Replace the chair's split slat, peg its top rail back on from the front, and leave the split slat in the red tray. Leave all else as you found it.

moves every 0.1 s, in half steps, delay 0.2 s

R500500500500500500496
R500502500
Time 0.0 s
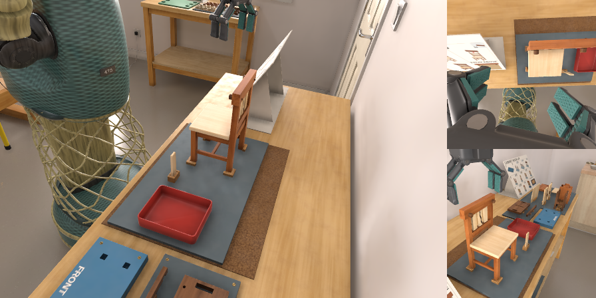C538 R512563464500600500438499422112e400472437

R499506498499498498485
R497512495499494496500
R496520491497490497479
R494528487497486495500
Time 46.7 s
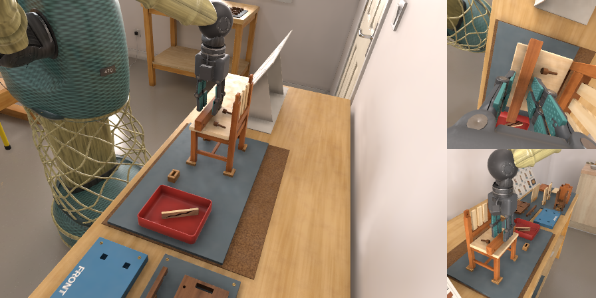C538 R499608440499600499594501466034e401502392

hold
R500500500500500500477
hold
hold
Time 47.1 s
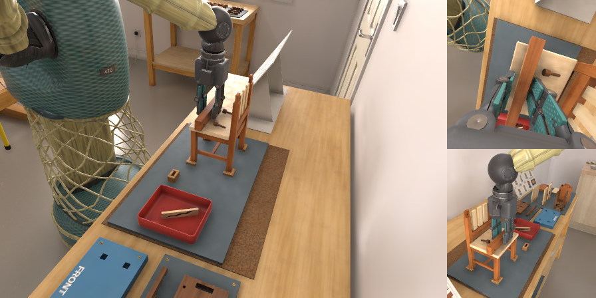C538 R499609440499600499594501466028e401502392

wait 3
R501490502
R501478502
R500470500
R502466499
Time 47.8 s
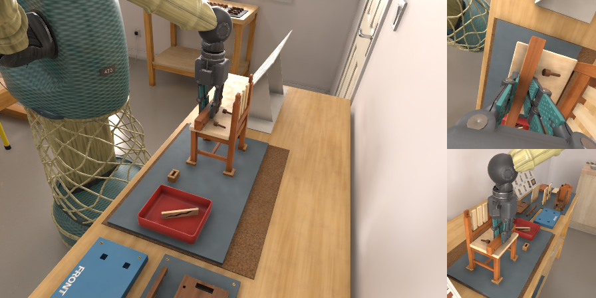C538 R499608440499600499594501466020e401501392

R508456498
R512442497e486490504
R514426496e485488504
R517414495e486482510
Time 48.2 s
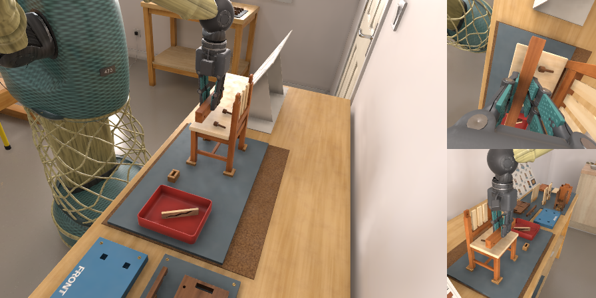C538 R500600440499600499594501466020e398499393

R523410494e491480515
R527418493e498486515
R534438489
R542460485
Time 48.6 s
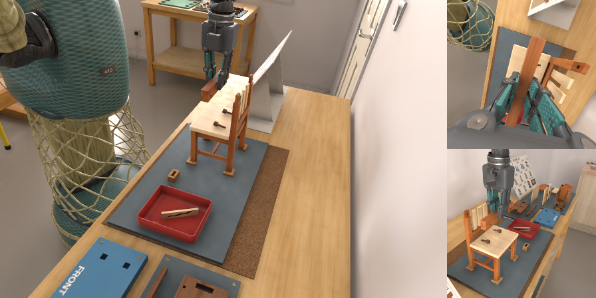C538 R504581438499600499594501466020e396495396

R551480482
R557494481
R551502482
R538506488
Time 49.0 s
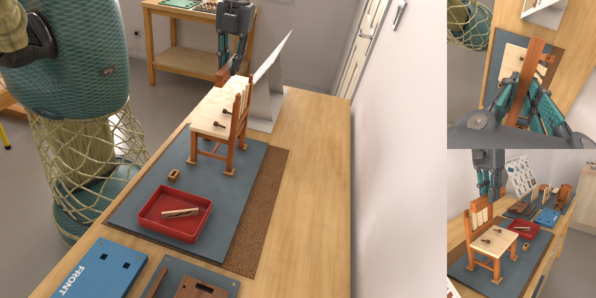C538 R514573435498600500594502466020e403496399

R521510492
R510514497
R504510499
hold
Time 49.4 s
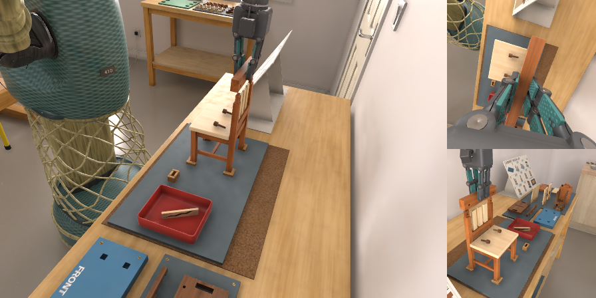C538 R521575432498600499594501466020e408499400

hold
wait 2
R500502500
R500504500
R502508499
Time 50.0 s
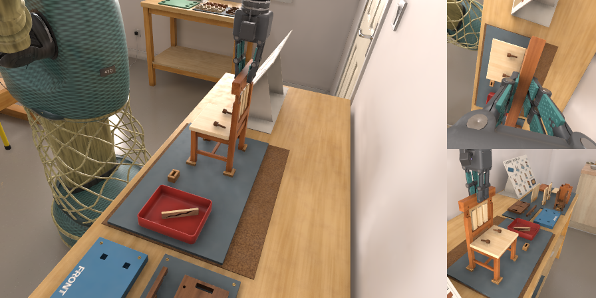C538 R521576432499600499594501466020e408499400

R502510499e505508495
R501512502e504508493
R499516502
R498520501
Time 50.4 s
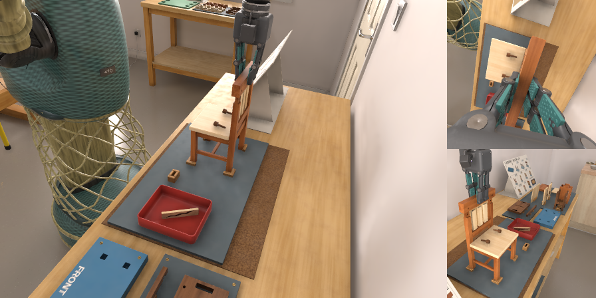C538 R521578432499600499594501466020e409500399

R500518500
R501516502
R499514502
hold
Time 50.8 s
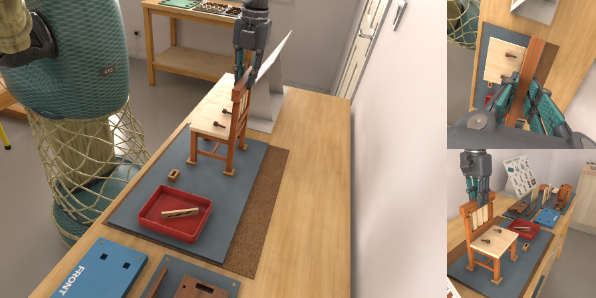C538 R521582432499600499594501466020e409501398

hold
hold
R501500502500502500514
hold
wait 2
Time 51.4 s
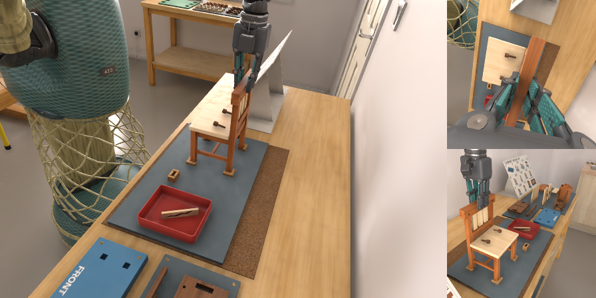C538 R521583432499600499594501466020e409501398

hold
hold
R500500500
hold
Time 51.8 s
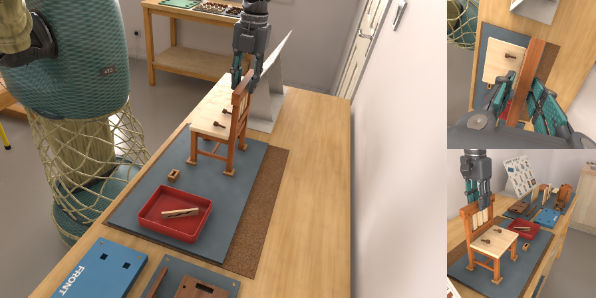C538 R521583432499600499594501465034e409501398

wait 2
R500490500
R500478500500500500497
R498466501
R497462503
R493468504498506501500
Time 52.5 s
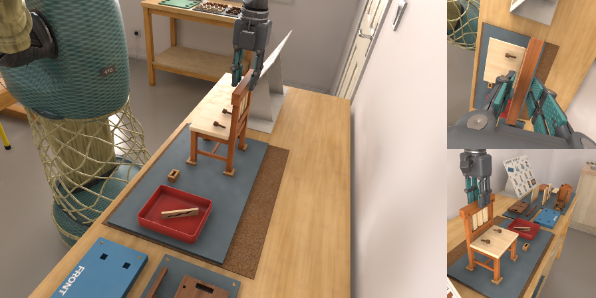C538 R521579432499600500594501465031e408500399

R487480506498512501500e488490503
R477492508500518500500e481490499
R471498508500524500495
R464500514500530500500
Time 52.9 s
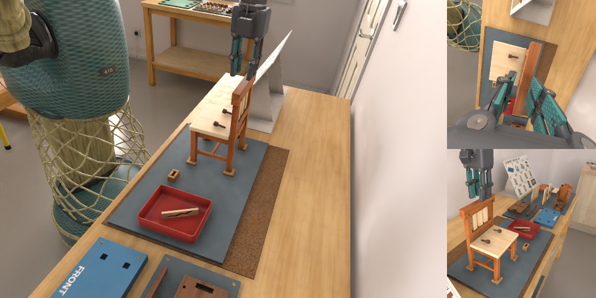C538 R518575433499600499591501458031e405497400

R461500518500534500500
R461504517500534500500
R466506513500536500500
R473512513500536500500
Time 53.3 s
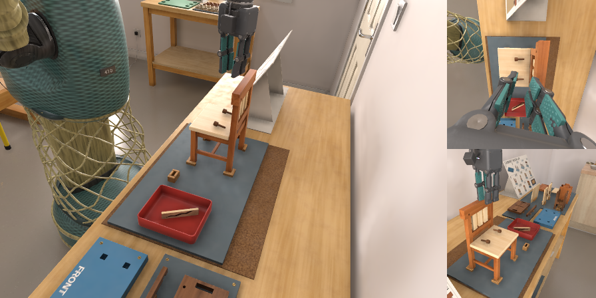C538 R510575436499600499578500437026e399491403

R481516515500536500500e489484513
R487518514500536500500
R491522513501536502500
R495524514500536500500
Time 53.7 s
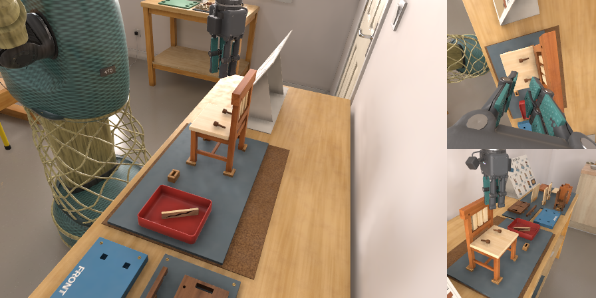C538 R506578439499600499558500418026e396486406

R500524515500538500500
R499524513500536500500
R499526513500536500500
R501526512499536498500e510490522
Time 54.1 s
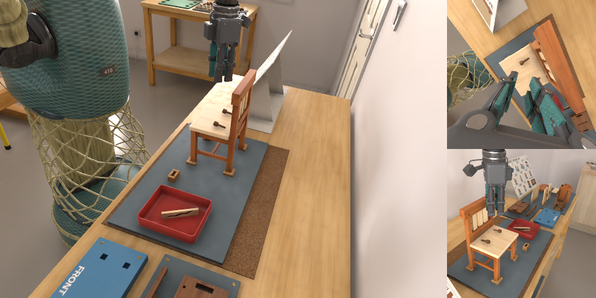C538 R505584442499600499533500406026e397483413

R501524512499536498500
R501526512500536500500
R501526512500536500500
R502528514500536500500
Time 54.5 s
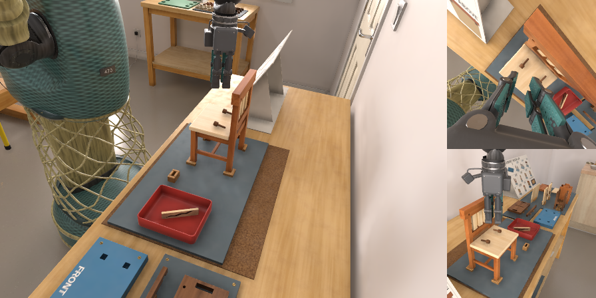C538 R505589444499600499506499400026e400481418

R499528513499536498500
R501532510499532498500
R500534508500528500500
R500538508500522500500e519504516
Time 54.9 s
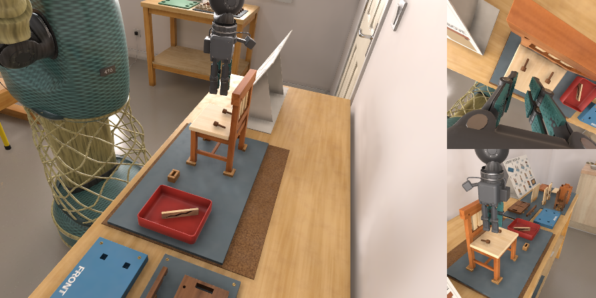C538 R505596447500600499479499402026e403478426

R500538506500518500500
R499532504
R501522502500504500500
R501512502
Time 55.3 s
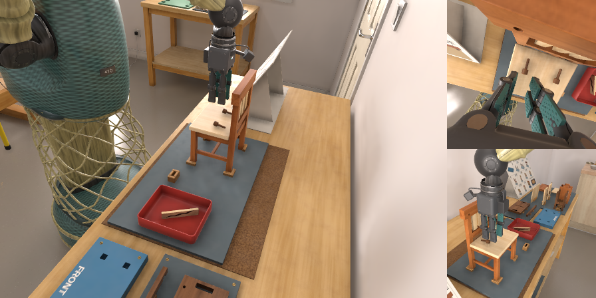C538 R505604448499600499467499406026e408479429

hold
hold
hold
hold
R499506498500498500500
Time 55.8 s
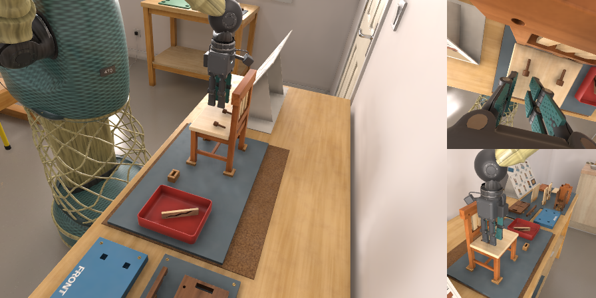C538 R505605448500600499466499406026e408480429

R499512496500496500500
R499520496502494499500
R499526496
R499522496500498500500
R500514500
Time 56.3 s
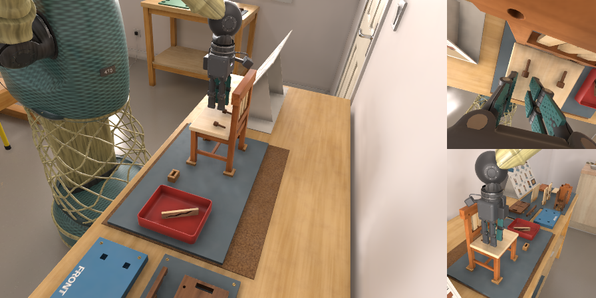C538 R505609448500600500469500405026e410481428

R501506502
hold
hold
R500500500499500498486
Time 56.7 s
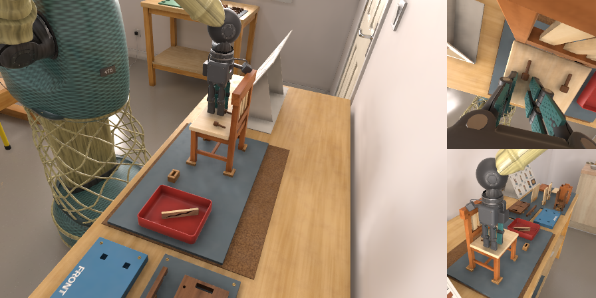C538 R505612447500600500469500405026e411482428

hold
R500498500500500500500
hold
hold
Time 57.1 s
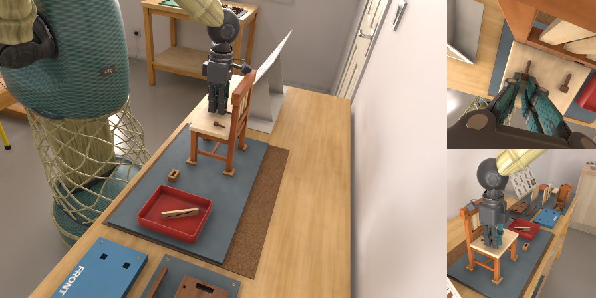C538 R505611447500600500469500405013e411482428

hold
R501490502
R501476502
R502458506499500496500
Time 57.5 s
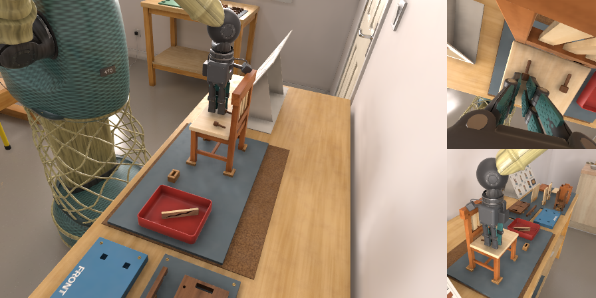C538 R505611447500600500469500405013e410482428

R503442512497502490500e466474513
R506428521494504487500e455464526
R507420527493504483500
R511428524494502485500
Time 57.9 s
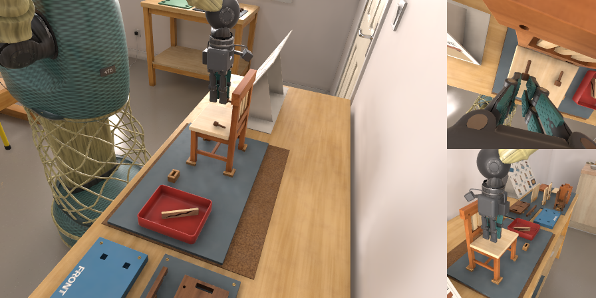C538 R506599450506600498468500405013e403476431

R514442515497502488500
R518466504498502494500
R516482498
R510492499499500498500
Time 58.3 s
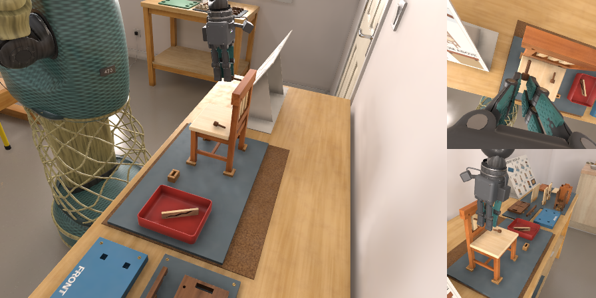C538 R509586453515599494466500406013e397471438

hold
hold
hold
hold
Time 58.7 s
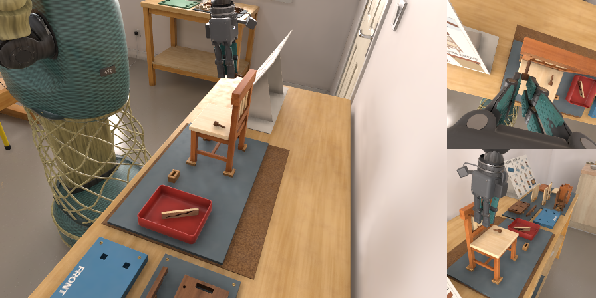C538 R510585453516599494466500406013e397471438

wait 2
R502500499
R505500497
R505500497501498502500
R506500498
R506500498500500500500
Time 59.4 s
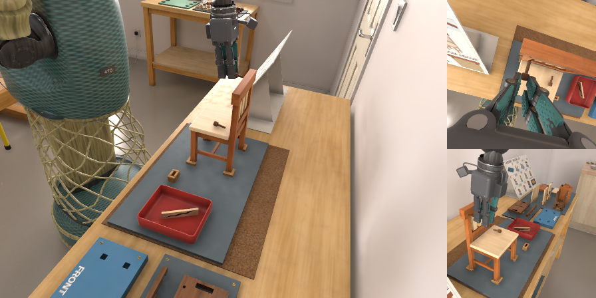C538 R511585452515599494467500406013e398471437

R506500498
hold
R504500499
R504500499
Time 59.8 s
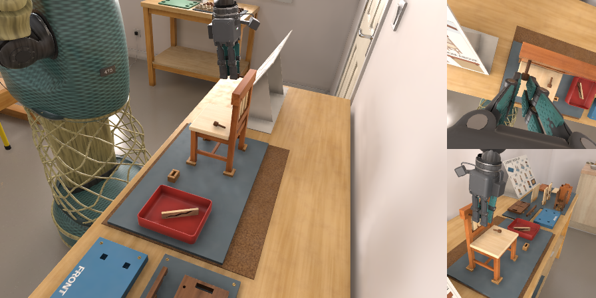C538 R512585452515599494467500406013e399472437

R504500499
R504500499
R504500499
R504500499
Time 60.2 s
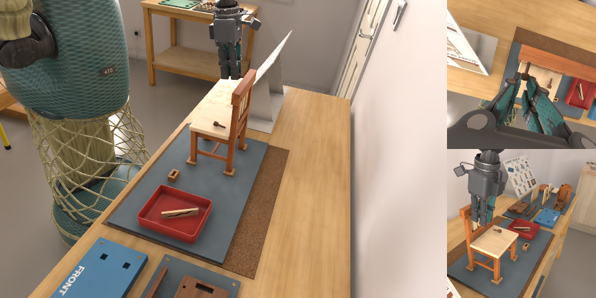C538 R513585452515599494467500406013e400472437

R504500499
R504498499
R506498498
hold
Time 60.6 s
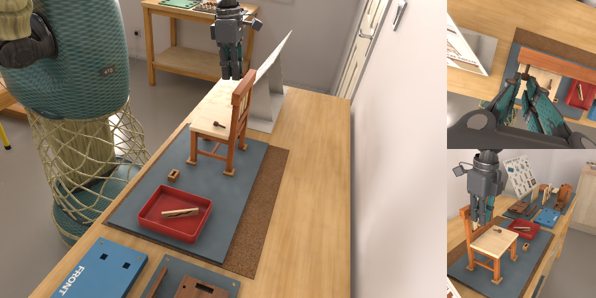C538 R514585451515599494467500406013e400472437

R504500499
R504500499
R504500499
R504500501
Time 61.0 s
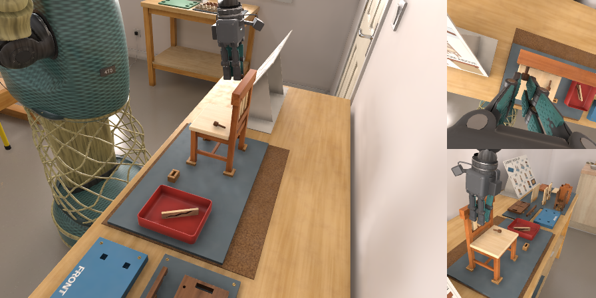C538 R515585451515599494467500406013e401473437

R504500501
R504500499
R506500498
R506500498
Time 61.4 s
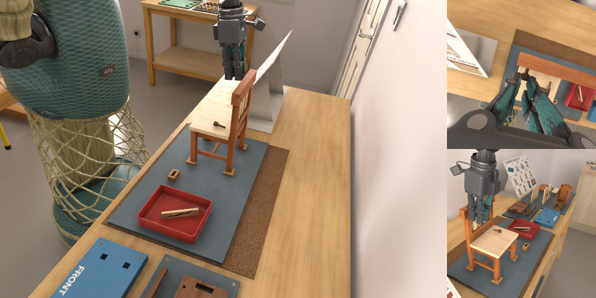C538 R516585451515599494467500406013e402473437

R504500499
R504500499
R504500499
R504500499
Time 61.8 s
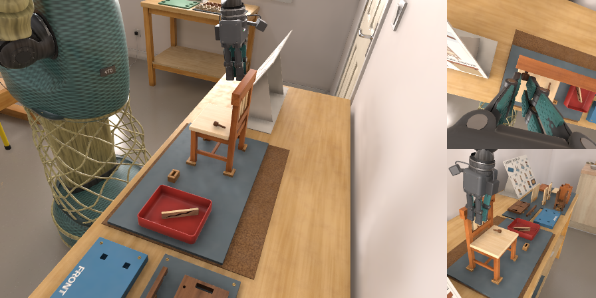C538 R517585451515599494467500406013e402474437

R504500499
hold
hold
hold
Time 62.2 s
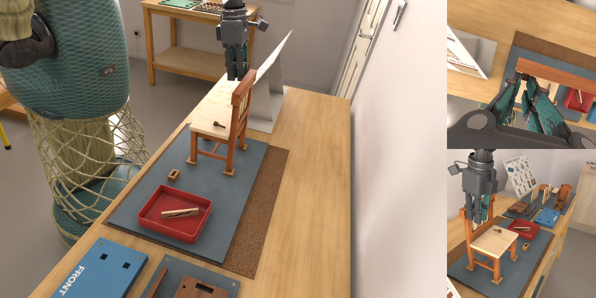C538 R517586450515599494467500406013e403474437

hold
hold
R500498500500500500512
hold
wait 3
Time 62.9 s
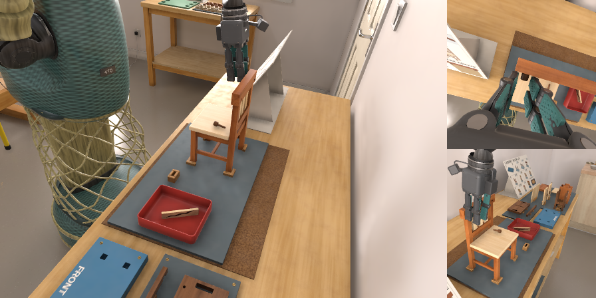C538 R517585450515599494467500406025e403474437

hold
R493500504e495498495
R481500507e487494497
R469500508e480490501
R463502508e475488500
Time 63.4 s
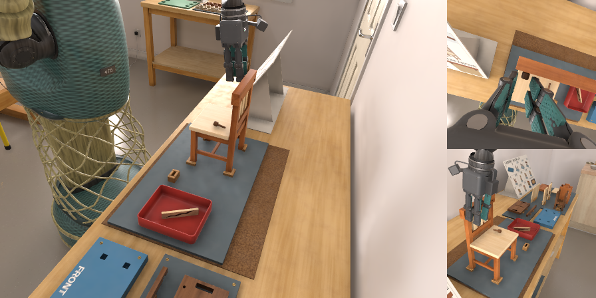C538 R516585451515599494467500406025e401473436

R467506499501500502500
R471512485502500506500
R475520467502500508500
R475526451503500510500
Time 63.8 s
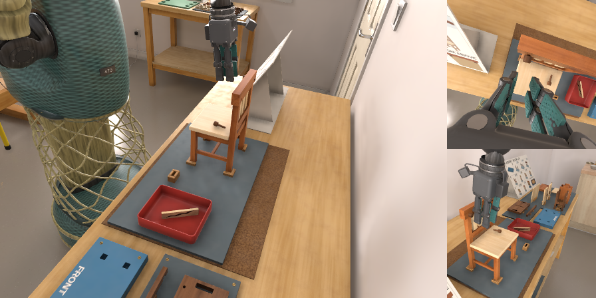C538 R508587450514599495467499406025e397471435

R473532439505500511500
R474536432506500513500e499526440
R475538436504500514500e503528448
R478538448503500510500
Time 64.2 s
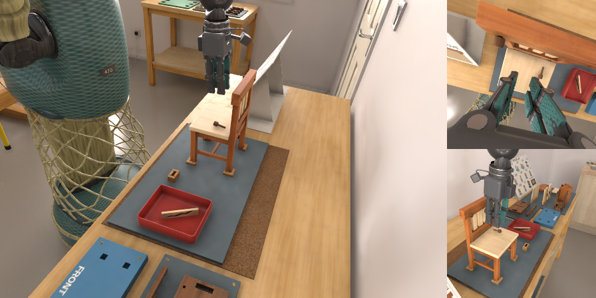C538 R502594438506600498467500406025e396476425

R483540467502502506500
R491540482501500504500
R498534492
R499524496
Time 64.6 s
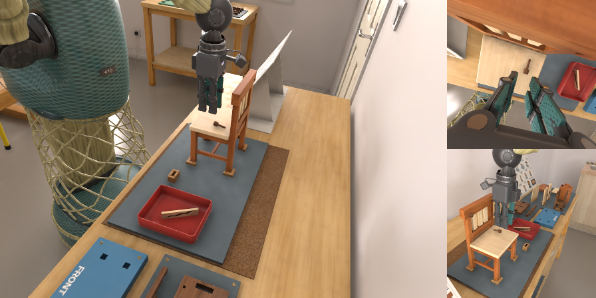C538 R499602430501600500467500406025e398480418

hold
hold
R501500502
hold
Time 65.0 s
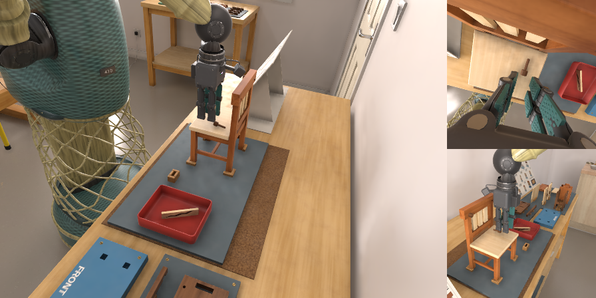C538 R499605429500600500467500406025e399481418

hold
hold
R500504500500502500500
R502512501500504500500
R503522503500504500500
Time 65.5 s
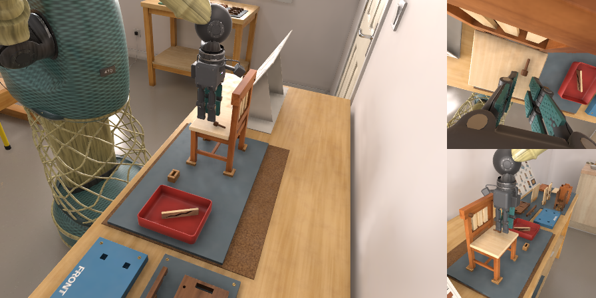C538 R499606429500600500466500406025e400481418

R501526504
R501522502500502500500
R500516500
hold
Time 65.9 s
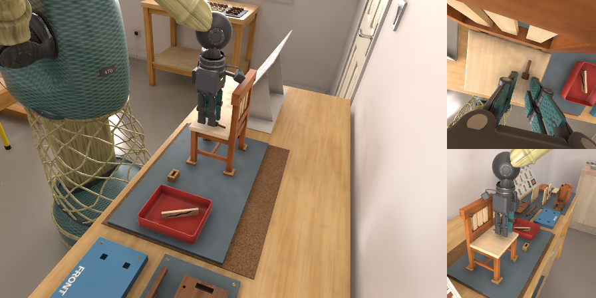C538 R499611430500600500464500407025e403482419

hold
R498500501500500500486
hold
R500500500
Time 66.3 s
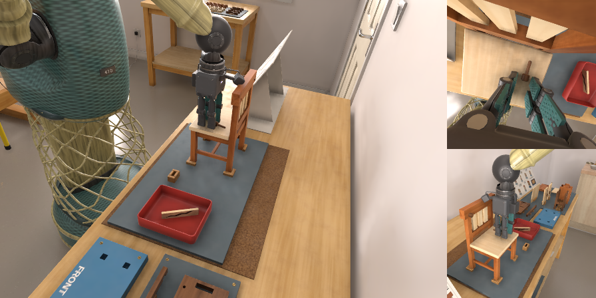C538 R499612430500600500464500407025e403482419

hold
hold
hold
R500490500e495500495
R500476500e486494495
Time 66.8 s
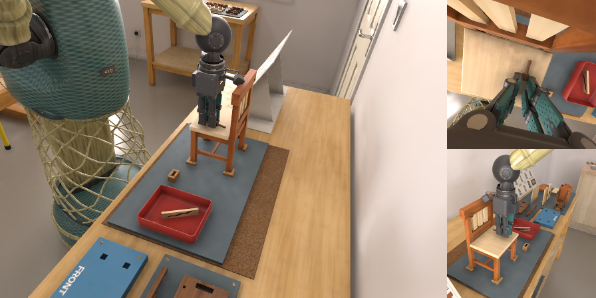C538 R499612430500600500464500407013e403482419

R497456495499498496500e471484499
R496440491496498491500e455476504
R493426483494498487500e439470504
R492420477495498483500
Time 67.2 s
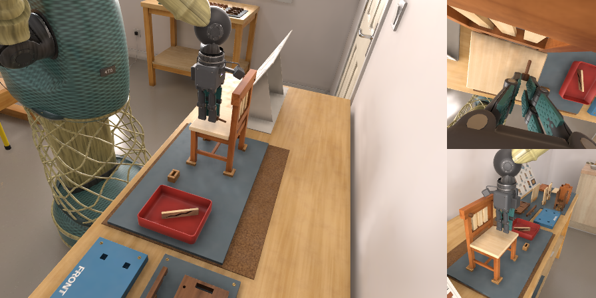C538 R498603428503600498465500406013e397479419

R496428478496498485500
R501444481495498489500
R511464487496498493500
R514480492
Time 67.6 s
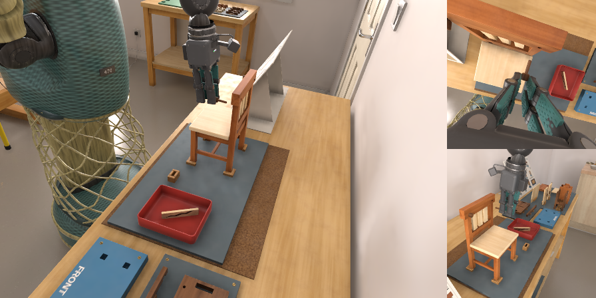C538 R498588424514599495466500406013e384473420

R509492496
hold
hold
hold
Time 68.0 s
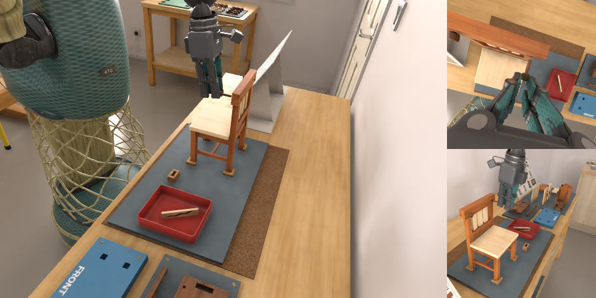C538 R499585423516599494467500406013e384473420

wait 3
R502500501
R502498499500502500500
R504498499
R506498498
R506500498
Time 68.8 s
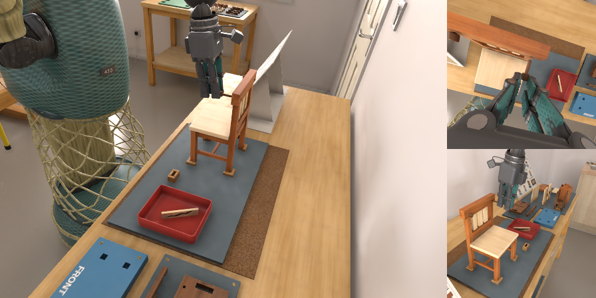C538 R500585422516599494466500406013e384473420

R506500498
R504500499
R504500499
R506500498
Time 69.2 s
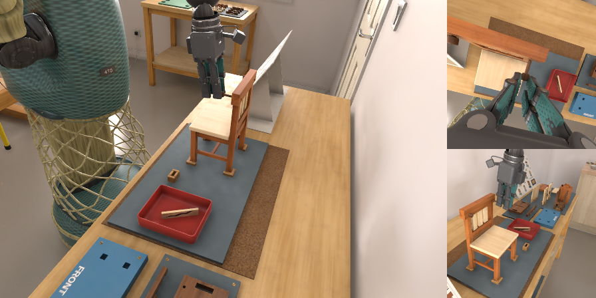C538 R501585422515599494466500406013e385474420

hold
R504500499
R504498499
R506498498
